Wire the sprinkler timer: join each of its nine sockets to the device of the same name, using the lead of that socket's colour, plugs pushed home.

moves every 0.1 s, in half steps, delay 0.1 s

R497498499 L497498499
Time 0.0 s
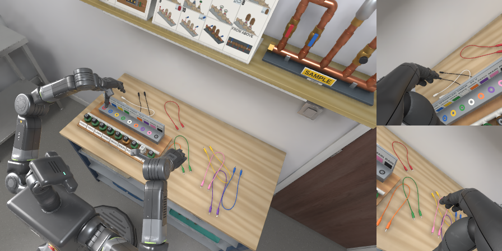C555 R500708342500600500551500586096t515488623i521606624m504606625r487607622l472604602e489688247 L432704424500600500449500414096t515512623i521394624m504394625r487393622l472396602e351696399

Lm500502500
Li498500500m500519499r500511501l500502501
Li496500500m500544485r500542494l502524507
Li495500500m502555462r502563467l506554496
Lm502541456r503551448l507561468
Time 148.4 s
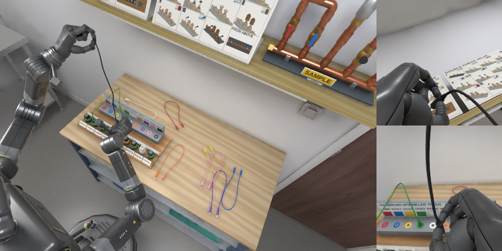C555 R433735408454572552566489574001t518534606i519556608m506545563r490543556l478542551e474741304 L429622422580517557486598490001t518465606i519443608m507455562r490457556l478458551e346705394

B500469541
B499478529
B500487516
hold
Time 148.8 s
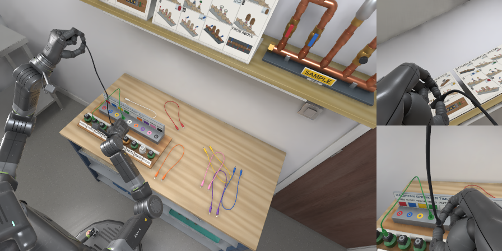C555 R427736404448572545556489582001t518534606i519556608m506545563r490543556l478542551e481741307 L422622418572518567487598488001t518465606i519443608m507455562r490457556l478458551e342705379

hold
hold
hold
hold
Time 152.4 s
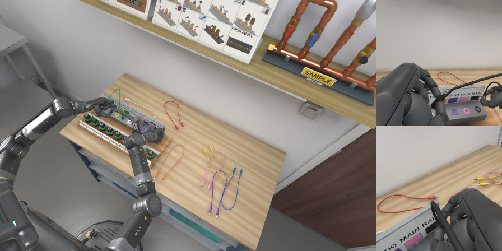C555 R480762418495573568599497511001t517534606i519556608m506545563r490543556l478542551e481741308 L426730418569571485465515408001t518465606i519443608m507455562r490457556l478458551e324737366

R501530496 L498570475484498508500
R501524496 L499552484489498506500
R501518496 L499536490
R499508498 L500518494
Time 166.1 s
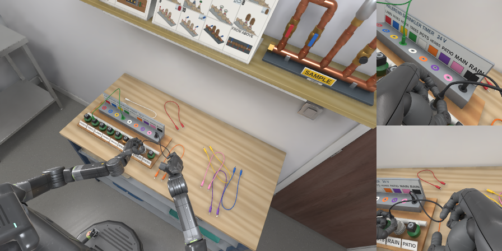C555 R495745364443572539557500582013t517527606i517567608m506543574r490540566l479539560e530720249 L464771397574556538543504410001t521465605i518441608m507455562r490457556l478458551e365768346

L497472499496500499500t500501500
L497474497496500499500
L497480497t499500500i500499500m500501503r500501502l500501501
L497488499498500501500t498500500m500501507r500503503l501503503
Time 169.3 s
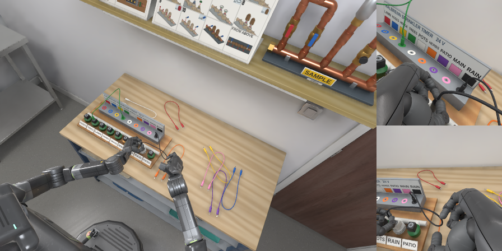C555 R495745363443572540557500582013t517527606i517567608m506543574r490540566l479539560e530720249 L464768398575555536542501409000t519463605i520448604m506455562r490457556l478458551e365767347

L497502499500500500500t498497499i499498503m500502503r500501504l501501503
L497494499500500500500t498502500i498493503m500500506r500503508l501503505
L497490497498500501500t498504501i498491503m500500510r500502506l501502507
L496488495498498501500t499505501i499492502m500500508e503492508
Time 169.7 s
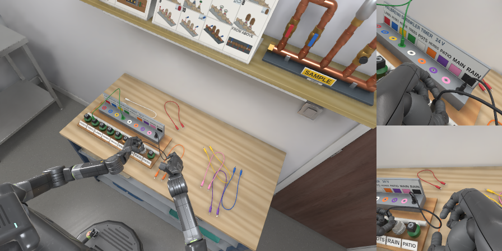C555 R495746364443572539557500582013t517527606i517567608m506543574r490540566l479539560e530720249 L464768397575556536542501409000t518463606i519445606m506456566r490459560l479460554e365767347

L496486495498498501500i500497501r500500502l500500504e504492507
Lt500501500m500500502r500500502l500500502
Li500501500r500500502
Lr500500502
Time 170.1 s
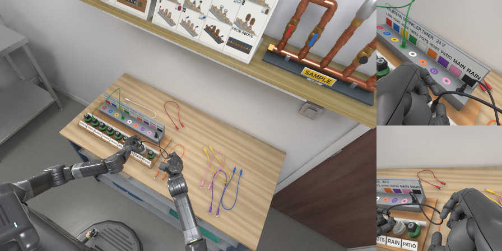C555 R495745364443572539557500582013t517527606i517567608m506543574r490540566l479539560e530720249 L464766397574557535543500410005t517468607i518438608m506456573r490460564l478461559e366766348

hold
R496498499
hold
Lt500496500i500504500
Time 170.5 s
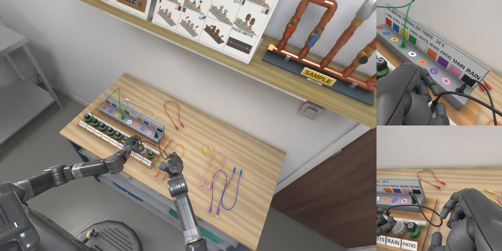C555 R495745364443572539557500582013t517527606i517567608m506543574r490540566l479539560e530720249 L464766397574557535543500410005t517468606i518439608m506456574r490460566l478461560e366766348

L495500497t500495500i500505500
L493502498
Lt500501499i500502499
L496500499t501495497i502507496m500500498r500500498l500500498
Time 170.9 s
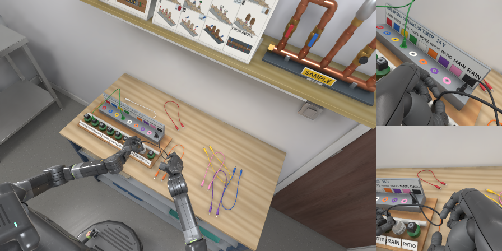C555 R495745364443572539557500582013t517527606i517567608m506543574r490540566l479539560e530720249 L464766397574557535543500410000t517463606i518443608m506456574r490460566l478461560e365766348

L497504499t500501500i500501500m500500501r500501500l501500500
L499508498t500498499i500504498m499500500
L500512500t501493496i501509496m500500498r500499498l500500498
L500514500t501490495i502511494r500500497l500500497
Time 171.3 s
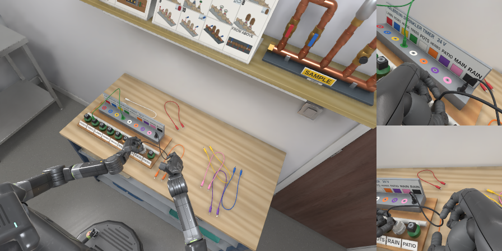C555 R495745364443572539557500582013t517527606i517567608m506543574r490540566l479539560e530720249 L464767397574557536543500410000t518463605i519445607m506456574r490460566l479461559e365766348

L496522499t501491496i502509495m500500497r500500497
L496528499t500493497i501508496m500500497r500500497l501499498
L494534502497500503500t499496499i499505498m500500497r500500497l501499498
L494538502m500500497l501499498
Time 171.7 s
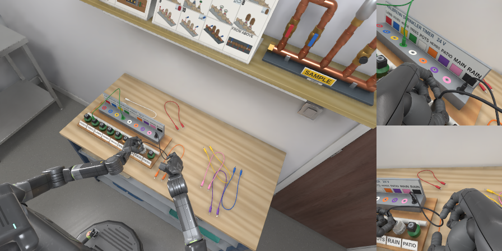C555 R495745363443572540557500582013t517527606i517567608m506543574r490540566l479539560e530720249 L464768397575555536543501410000t519462604i520446606m506456569r490460561l479460556e365767347

Lt499497499i500504498m500500497r500499497l500500498
L493532498i500504499m500500497l500500498
Lm500500497r500499497l500500498
Lt499496500i500505499m500500497l500499498
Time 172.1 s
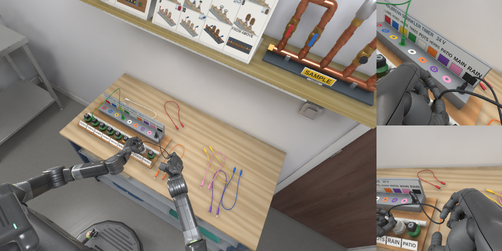C555 R495745364443572539557500582013t517527606i517567608m506543574r490540566l479539560e530720249 L464769397575556536543501410000t519463604i520446606m506456566r490459558l479460553e365767347

Lt499495499i500506498m500499498r500499498
Ll500499499
Lm500499499r500499499
R493496504t500503501i500498500 L493524498497500503500t499496499i500504499m500500501r500499500
R485494511t500503500i500496499r500500499l500500499 L497508499498500501500t499502502i500497501m500499503r500501504l500500502
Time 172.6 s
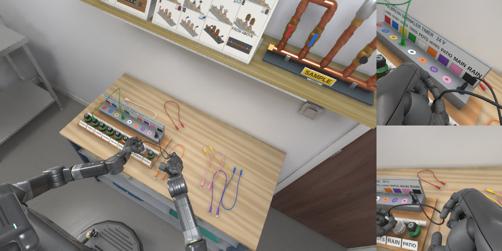C555 R495745364443572539557500582013t517527606i517567608m506543574r490540566l479539560e530720249 L464768397575556536543501410000t519463604i519446606m506455563r490458556l478458551e365767347

R469490521t500501500i500498500l501500500 L497498499500500500500t498508502i498489502m500501508r500502508l501502506
R454486532t500501499i500498499 L493496498t498510503i498487501m500501509l501502507e495498504
R437482540t501506498i501494498m500500498r500500498l500501498 L488494496t499509502i498488501
R425476548499500498500t501500500i500499500m500500501r500500501l500501500 L482488491t500504500i500495500m500501504r500500502l500501503
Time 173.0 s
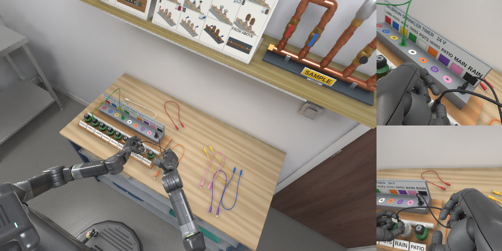C555 R488744369443572539556500583009t517529606i518564607m506543574r490540566l479539559e529721255 L464768397575556536543501410010t517471607i518435607m506456571r490460564l479460557e365767347

R418474550t501504499i501495499m500500499r500500499l500500499e476496586 L475480487i500499500m500500502r500500502
R414474554t500498501i500502501m500500501r500500501l500500501 L468468485
R420476550499500498500 L462454487
R430478544l500500501 L458444493501500502500e478486518
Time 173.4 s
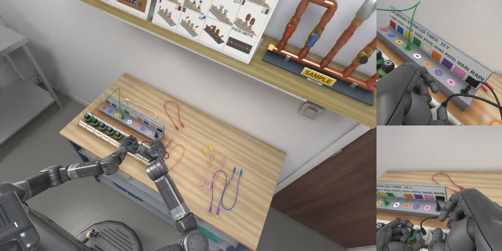C555 R471739380443572539556500583005t518532605i518561607m506543573r490540565l479539559e525721271 L459764395575556535542501409014t517473606i517433608m506457574r490460566l479461559e361767348

R444482533 L449442506501500508500e477478526
R461488521500502500500 L442444521501498515500e473472534
R478492511 L432452535500498519500e468468536
R491496503 L425462548501498523500e458464537
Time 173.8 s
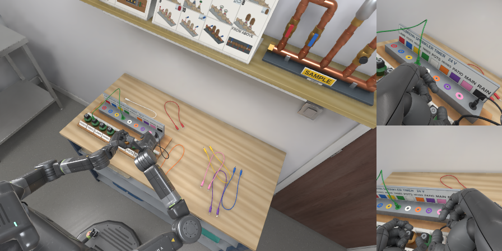C555 R461736386444573539557500582008t518530606i518563607m506543574r490540566l479539559e519720283 L448753398570561536543504410014t517473606i517433607m506456574r490460566l479461559e356763352

L420470556500498525500e452460535
L418472559498498526500e449458531
L418472559498498526500e451458529
L416474559498498526500e452456526
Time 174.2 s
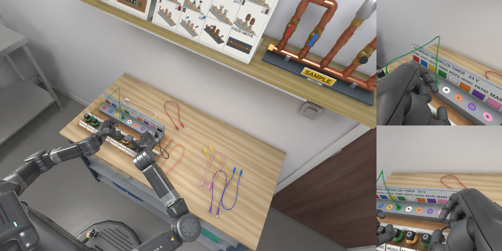C555 R461736387444573539557500582008t518530606i518563607m506543574r490540566l479539559e518720284 L431747409558573537543511410014t517473606i517433607m506456574r490460566l479461559e347756360

L418474559496498527500e453456524
L418472559496500527500
R499498498 L420472556496500525500
L418472559496500525500
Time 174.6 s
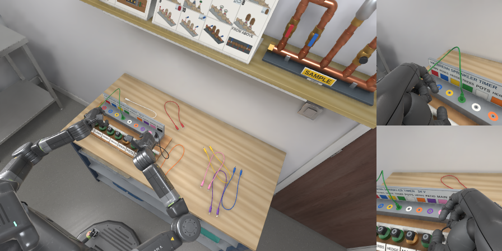C555 R461736387444573539557500582008t518530606i518563607m506543574r490540566l479539559e518720284 L413742422543583535540517410014t517473606i517433607m506456574r490460566l479461559e337747365

L418472559494500525500
L420472556493500523500e464454512
L420472556493500523500e468452511
L418472559493502523500
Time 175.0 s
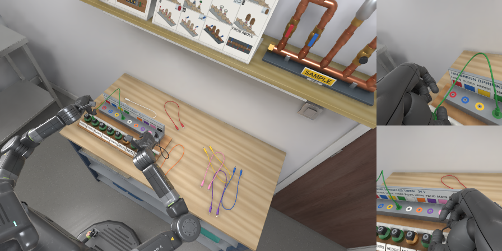C555 R461736387444573539557500582008t518530606i518563607m506543574r490540566l479539559e518720284 L396738435528591531537519409014t517473606i517433607m506456574r490460566l479461559e329738367

L418472559490502522500
L420472558490502520500
L421472555490502520500
L420472556490502522500
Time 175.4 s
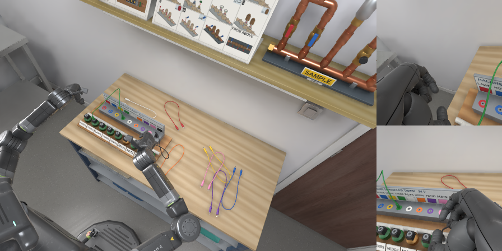C555 R461736387444573539557500582008t518530606i518563607m506543574r490540566l479539559e518720284 L379733447514596523532518407014t517473606i517433607m506456574r490460566l479461559e325729369

L425474554492502520500
L433476547492502515500
L447480537494502513500
L465486522495502510500
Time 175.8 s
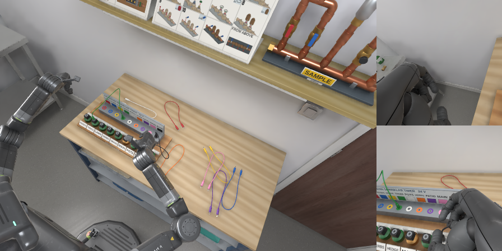C555 R461736387444573539557500582008t518530606i518563607m506543574r490540566l479539559e518720284 L363728458502599516529515405014t517473606i517433607m506456574r490460566l479461559e325722372

L483492512
L494494502
L499496498
hold
hold
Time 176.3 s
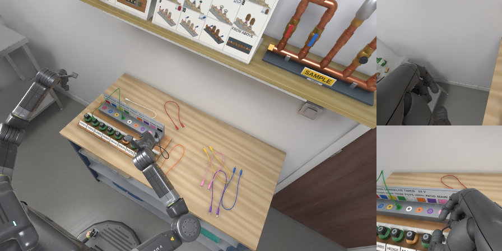C555 R461736387444573539557500582008t518530606i518563607m506543574r490540566l479539559e518720284 L359727461499599515528514405014t517473606i517433607m506456574r490460566l479461559e326719373

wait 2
R503498497 L503496495
R505498496 L504496494
L504496494
hold
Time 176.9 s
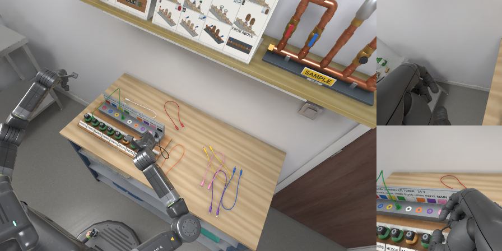C555 R461736387444573539557500582008t518530606i518563607m506543574r490540566l479539559e518720284 L360727461499599515528515405014t517473606i517433607m506456574r490460566l479461559e326719373

hold
hold
B500503496
B501511485
B502521470
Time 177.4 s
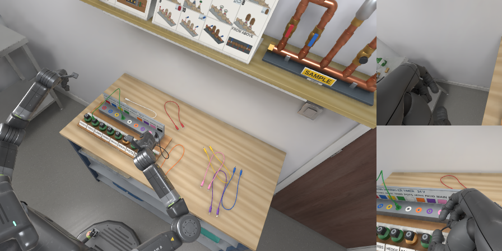C555 R461736387444573539557500582008t518530606i518563607m506543574r490540566l479539559e518720284 L360727461499599515527515405014t517473606i517433607m506456574r490460566l479461559e326719373

B503532456
B504540444
B506547436
B507551430
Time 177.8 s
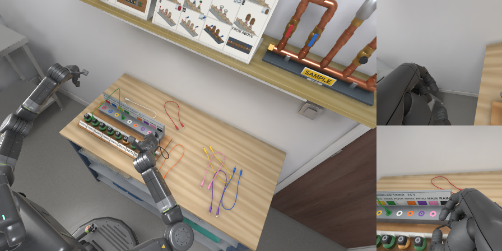C555 R466736385449573546567500574008t518530606i518563607m506543574r490540566l479539559e509720277 L375727471501599515516515402014t517473606i517433607m506456574r490460566l479461559e330719389

B507553426
B507552426
B506548432
B505542440
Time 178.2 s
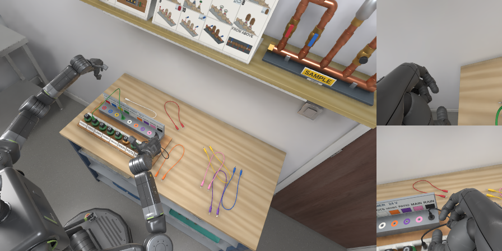C555 R472736383460573555581500558008t518530606i518563607m506543574r490540566l479539559e492720267 L402727487504599514494514401014t517473606i517433607m506456574r490460566l479461559e341719415

B504536449
B503528460
B502517475
B501507490
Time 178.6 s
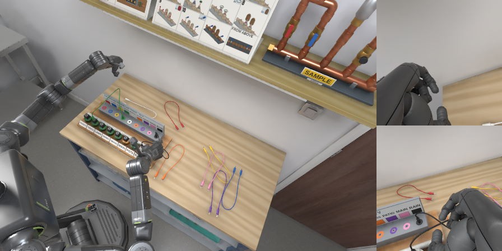C555 R477736381469573561589500545008t518530606i518563607m506543574r490540566l479539559e478720262 L424727494506599513479514403014t517473606i517433607m506456574r490460566l479461559e352719433

hold
hold
hold
hold
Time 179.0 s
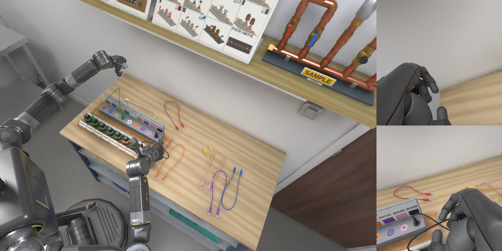C555 R478736379470573562590500543008t518530606i518563607m506543574r490540566l479539559e476720262 L427726494506599514477515404014t517473606i517433607m506456574r490460566l479461559e354719435

R497498503
hold
hold
hold
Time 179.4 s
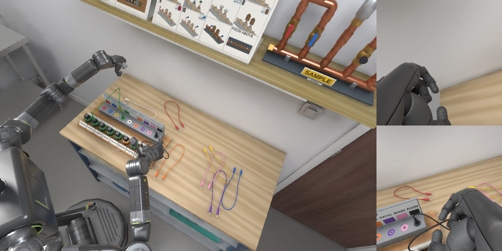C555 R478736380470573561590500543008t518530606i518563607m506543574r490540566l479539559e476720262 L426727495507599513477514404014t517473606i517433607m506456574r490460566l479461559e353719435

L499508496501500502500t500497500i500503500
L499524496500502506500t500497499i500503499
L499546498499502511500t501487495i502512495m500500498r500500498l500499498
L499564498498502513500t500498500i500501500m499500500r499500500l501500500
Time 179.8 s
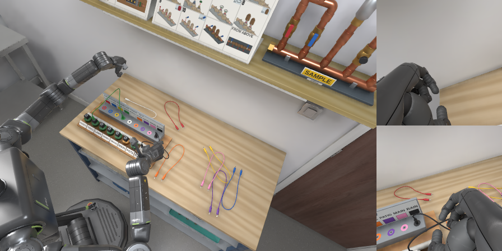C555 R478736380470573562590500543008t518530606i518563607m506543574r490540566l479539559e476720262 L426729494505599513476514404011t517472606i517435607m506456574r490460566l479461559e353720434

R499498498 L499582496496504518500t501492497i502509497m500500499r500500499l500500499
L501596496494506521500t500505503i499496503m500500501r500500501l500500501
L501600496494506521500t500504502r500500501
L501600496496506520500
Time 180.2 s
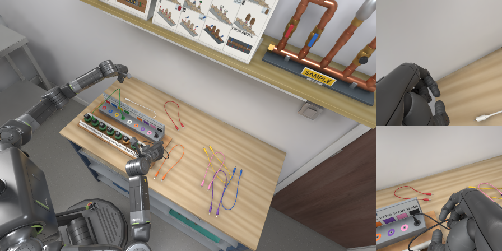C555 R478736380470573562590500543008t518530606i518563607m506543574r490540566l479539559e476720262 L426746494493599510472508404000t518464604i519442605m506457573r490460565l479461559e354725433

L499602496494506521500
L499600496494506519500
L499594498495504516500
L501582497496504512500e521516487
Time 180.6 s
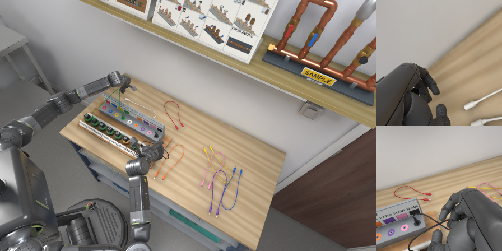C555 R478736380470573562590500543008t518530606i518563607m506543574r490540566l479539559e476720262 L425768494479597507468499405008t518470607i518437608m506457574r490460566l478461559e358731430

L501566496
L499550496499502503500
L499532496
L499518498
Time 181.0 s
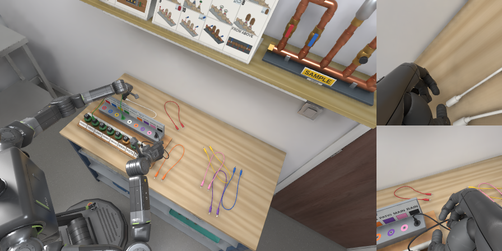C555 R478736380470573562590500543008t518530606i518563607m506543574r490540566l479539559e476720262 L425783494473596505466495406008t518470607i518437608m506457574r490460566l478461559e361734428

L499506498
hold
hold
hold
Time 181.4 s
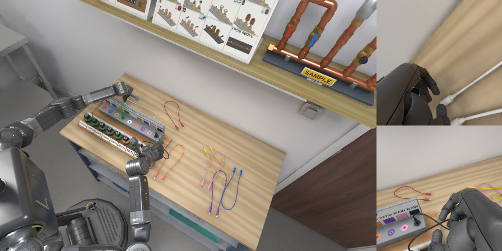C555 R478736380470573562590500543008t518530606i518563607m506543574r490540566l479539559e476720262 L425786494473596505466495406008t518470607i518437608m506457574r490460566l478461559e362735427

hold
hold
L497496499
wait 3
L499504498501500502500
L501510497
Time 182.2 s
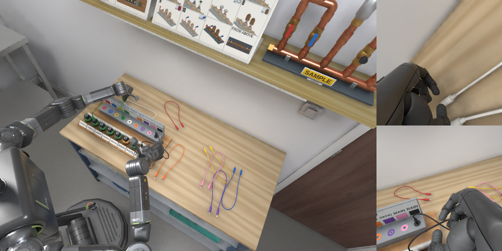C555 R478736380470573562590500543008t518530606i518563607m506543574r490540566l479539559e476720262 L425786494473596505466495406008t518470607i518437608m506457574r490460566l478461559e362735427

L502518499
L503520503500502500500
L505516509
L506510513
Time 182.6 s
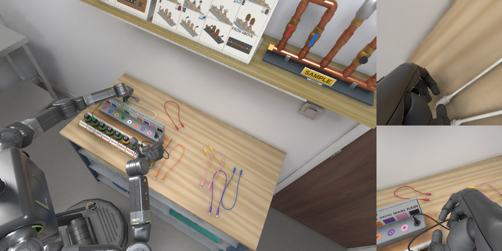C555 R478736380470573562590500543008t518530606i518563607m506543574r490540566l479539559e476720262 L425790494472596505465494406008t518470607i518437608m506457574r490460566l478461559e364736426

L504504511
L503502508
hold
L500498500
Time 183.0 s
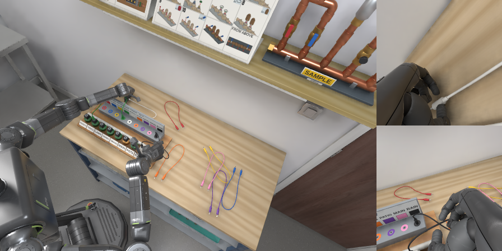C555 R478736380470573562590500543008t518530606i518563607m506543574r490540566l479539559e476720262 L427792497472596505465494407008t518470607i518437608m506457574r490460566l478461559e368735425

hold
hold
hold
L497496492502504499500t500495500i501505500
